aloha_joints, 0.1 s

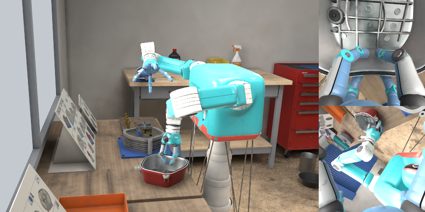R joints 78 64 -43 126 117 -59 -102, 338 -64 1149, -2 76 -64, -100 -3 0, 126, tips 0 -90 112, 89 0 112, 0 90 112, -90 0 112. L joints 86 56 -98 138 -109 82 117, 308 225 862, 11 20 -97, 96 24 16, 18, tips 0 15 123, 15 0 124, 0 -16 123, -16 0 124. Torso joints 427. Base. Camera 600 1528 1469, -18 -95 -26, -98 17 3
[1.493, 0.973, -1.708, 2.407, -1.909, 1.425, 2.047, 0.14, 0.000, 0.015, 0.123, 0.015, 0.000, 0.124, 0.000, -0.016, 0.123, -0.016, 0.000, 0.124, 1.361, 1.121, -0.757, 2.195, 2.046, -1.026, -1.772, 1.00, 0.000, -0.090, 0.112, 0.089, 0.000, 0.112, 0.000, 0.090, 0.112, -0.090, 0.000, 0.112, 0.427, 0.000, 0.000, 0.000]

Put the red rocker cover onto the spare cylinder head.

[1.493, 0.972, -1.708, 2.407, -1.909, 1.425, 2.048, 0.06, 0.000, 0.010, 0.123, 0.009, 0.000, 0.124, 0.000, -0.010, 0.123, -0.010, 0.000, 0.124, 1.360, 1.122, -0.756, 2.195, 2.046, -1.026, -1.772, 1.00, 0.000, -0.090, 0.112, 0.090, 0.000, 0.112, 0.000, 0.090, 0.112, -0.090, 0.000, 0.112, 0.427, 0.000, 0.000, 0.000]
